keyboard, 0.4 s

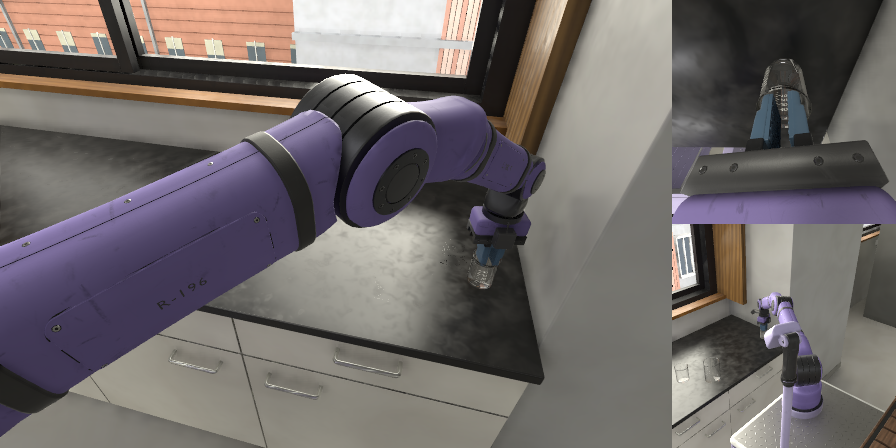R 306 502 551, 0 100 0, 100 0 -5, 12. Camera 578, 0 61 79, 100 0 0

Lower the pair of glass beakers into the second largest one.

> r8 z9
